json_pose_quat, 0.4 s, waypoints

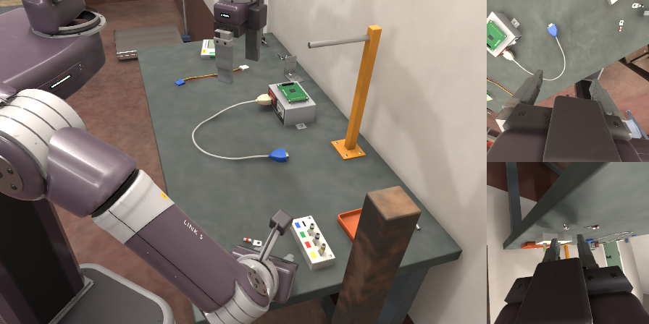R 549 81 42, -9 76 -64, -99 -12 1, 36. L 360 304 254, 0 0 -100, 0 -100 0, 94. Camera 703 -313 606, -37 67 -64, 88 48 0
{"right": {"position": [0.549, 0.081, 0.042], "rotation": [0.281, -0.675, 0.602, 0.320], "gripper": 0.036}, "left": {"position": [0.360, 0.304, 0.254], "rotation": [0.001, 1.000, 0.000, -0.001], "gripper": 0.094}}

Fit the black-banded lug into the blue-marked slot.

{"right": {"position": [0.550, 0.083, 0.032], "rotation": [0.283, -0.674, 0.604, 0.317]}, "left": {"position": [0.359, 0.303, 0.254]}}
